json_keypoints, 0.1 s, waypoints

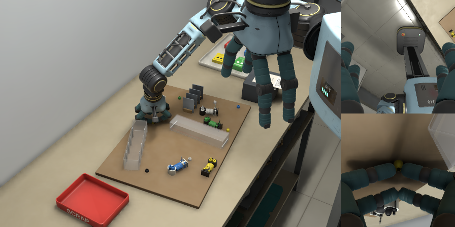R 416 -538 11, -5 -28 -96, 98 -18 0, 5, tips 18 -10 109, 19 11 109, -19 7 109, -19 -7 109. L 462 197 634, 0 0 -100, 0 -100 0, 112, tips 19 66 131, 19 -66 131, -19 -66 131, -19 66 131. Base. Camera 766 705 1040, -25 -75 -61, -95 32 0
{"right": {"points": [422.6, -503.6, 126.1, 404.0, -535.4, 11.3, 428.3, -540.0, 11.3], "thumb": [18.5, -10.0, 108.8], "index": [18.6, 11.0, 108.8], "middle": [-18.6, 7.2, 108.7], "ring": [-18.6, -7.2, 108.7]}, "left": {"points": [462.3, 196.7, 754.3, 462.4, 130.9, 634.2, 462.4, 262.6, 634.3], "thumb": [18.6, 66.1, 131.1], "index": [18.6, -66.1, 131.0], "middle": [-18.6, -66.1, 131.0], "ring": [-18.6, 66.1, 131.0]}, "base": [0.0, 0.0, 0.000]}

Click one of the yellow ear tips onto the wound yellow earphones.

{"right": {"points": [422.5, -503.4, 131.9, 406.1, -535.9, 17.0, 426.5, -539.7, 17.1], "thumb": [18.5, -8.8, 108.5], "index": [18.6, 8.8, 109.1], "middle": [-18.6, 5.8, 107.6], "ring": [-18.6, -5.8, 107.6]}, "left": {"points": [461.9, 196.8, 754.3, 462.1, 131.0, 634.3, 462.1, 262.7, 634.4]}, "base": [0.3, -0.2, 0.001]}
